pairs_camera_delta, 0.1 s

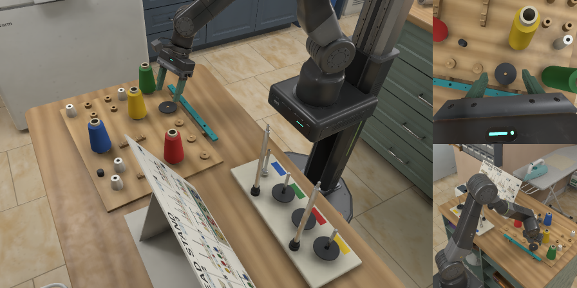R -150 -161 1106, -31 84 44, -73 -51 46, 69. Base. Camera 764, 4 -70 -72

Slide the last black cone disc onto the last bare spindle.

position x=-1 y=+16 z=+16 rotation rx=-0.4 ry=-0.3 rz=+0.0 | base forward=+0 left=+0 turn_left=+0.0
